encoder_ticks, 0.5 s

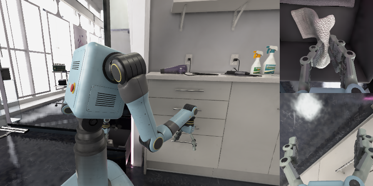R joints 31 0 94 0 -115 0, 498 -241 490, -9 0 -100, 0 100 0, 104. L joints -14 25 94 23 -66 137, 238 390 286, -1 1 -100, -71 -71 0, 8. Torso joints 163. Camera -159 -633 968, 59 78 -20, 80 -60 2
2399,2050,3119,2052,740,2049,104,1890,2331,3123,2314,1303,3610,8,163

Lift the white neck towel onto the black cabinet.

2399,2050,3119,2052,740,2049,104,1885,2477,3347,2415,1125,3753,5,163
